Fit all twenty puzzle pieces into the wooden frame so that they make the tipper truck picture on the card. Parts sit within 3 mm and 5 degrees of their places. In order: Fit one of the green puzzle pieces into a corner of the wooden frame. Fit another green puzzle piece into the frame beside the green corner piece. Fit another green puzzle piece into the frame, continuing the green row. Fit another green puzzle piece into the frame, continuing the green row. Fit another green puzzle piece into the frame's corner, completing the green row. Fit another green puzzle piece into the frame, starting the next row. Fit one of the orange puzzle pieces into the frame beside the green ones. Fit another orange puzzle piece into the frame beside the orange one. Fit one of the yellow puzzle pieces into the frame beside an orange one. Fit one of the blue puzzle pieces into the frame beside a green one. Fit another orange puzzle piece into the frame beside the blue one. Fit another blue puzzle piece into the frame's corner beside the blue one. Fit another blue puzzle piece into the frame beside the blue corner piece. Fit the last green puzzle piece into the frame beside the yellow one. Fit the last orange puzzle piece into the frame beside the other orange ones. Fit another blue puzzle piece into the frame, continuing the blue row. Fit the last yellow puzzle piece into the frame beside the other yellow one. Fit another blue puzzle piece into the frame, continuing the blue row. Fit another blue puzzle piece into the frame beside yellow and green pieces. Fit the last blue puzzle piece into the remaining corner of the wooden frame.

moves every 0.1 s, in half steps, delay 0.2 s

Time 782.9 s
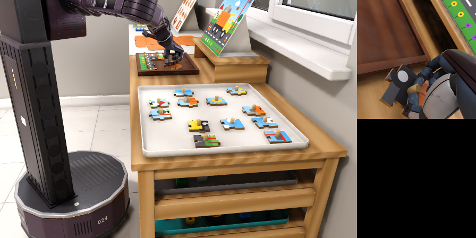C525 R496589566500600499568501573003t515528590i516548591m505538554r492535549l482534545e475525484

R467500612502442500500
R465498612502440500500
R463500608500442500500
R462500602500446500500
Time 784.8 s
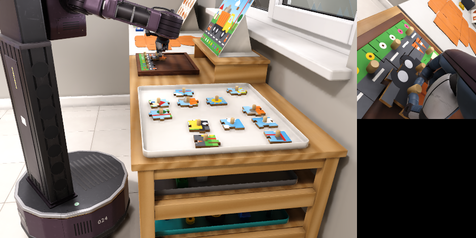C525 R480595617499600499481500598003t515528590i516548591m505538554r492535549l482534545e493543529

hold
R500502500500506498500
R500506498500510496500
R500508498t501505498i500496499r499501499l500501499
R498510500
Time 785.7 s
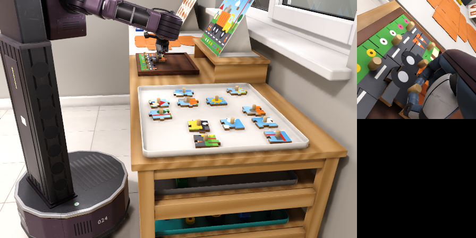C525 R480597616501600500486500599002t515528590i515548592m505538554r491536548l482535544e493544528

hold
hold
R498496500
R498494500
R498492502
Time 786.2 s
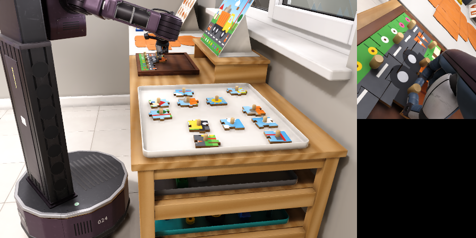C525 R480598616501600500486500599002t515528590i515548592m505538554r491536548l482535544e493545528

R498490502
hold
hold
hold
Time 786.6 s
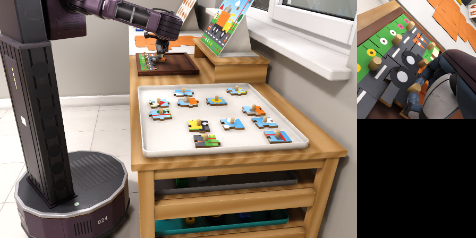C525 R480596616501600500485501599002t515528590i515548592m505538554r491536548l482535544e493544528

R500502500503498510500
R500504500507496518500
R502508500507496516500
R500508500e500498496
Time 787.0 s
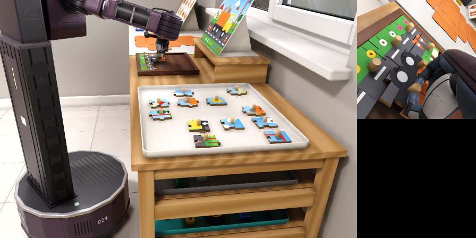C525 R480596616498600500485500599002t515528590i515548592m505538554r491536548l482535544e493544528

R498506500
hold
hold
R498504502
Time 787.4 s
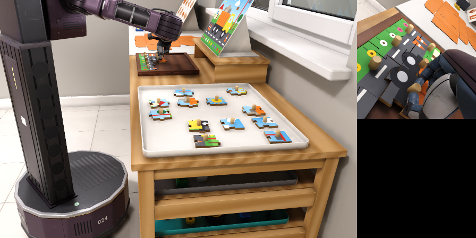C525 R480598616491600503483495599002t515528590i515548592m505538554r491536548l482535544e493544527

R498508502t500502499i501496498
Rt500501500i500499500
Rt500499500i500501500
Rt500497500i499503500
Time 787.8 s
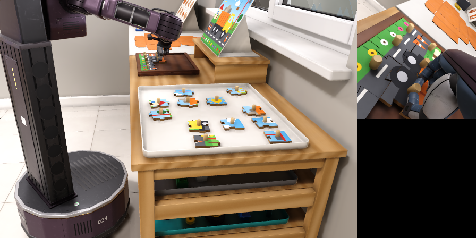C525 R480599616491600503483495599002t515528590i515548592m505538554r491536548l482535544e493545527

Rt500495501i499505500
Rt499492501i499509499m500499504r500500502l500500501
Rt499496500i499506499m500499506r500500503l501498503
Rm500499506r500498505l500499503
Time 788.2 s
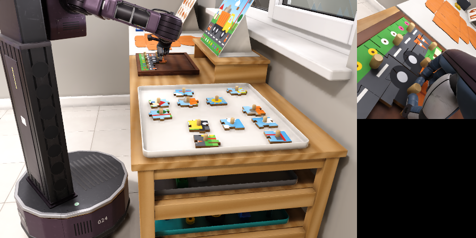C525 R480599616491600503483495599006t515525590i515551592m505538554r491536548l482535544e492545527

Rt500501500m500500504r500500503
Rt500501500r500500502l500500501
R498496500r500500502l500500501
R498480500m500500501l500500501
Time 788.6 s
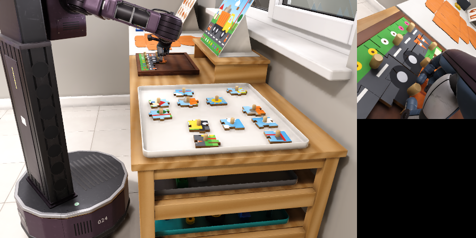C525 R480599616491600503483495599013t514521591i514557592m505536561r491535552l482534547e492545527

R500462496500502500500l500500501
R510452475500514498500r500500501l500500501
R519454445498528498500
R529468414498542498500r500499501
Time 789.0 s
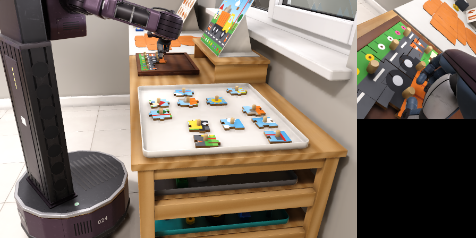C525 R481594616491600503485495599012t514522591i514557592m505536562r491535554l481534548e493543527

R536484398500552498500l501500501
R537494390500556500500
R537498388498556500500
R535500386496556500500l500499501
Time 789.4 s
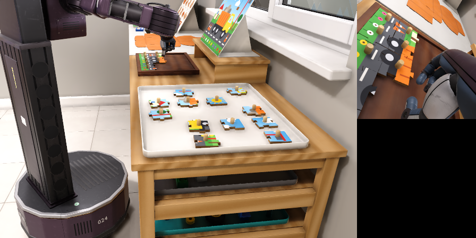C525 R487589598494600505515496599012t514522591i514557592m505536562r491534555l482534549e490538510

R535500386496558500500
R533500388498558500500
R531500388498558498500
R529500388498556500500
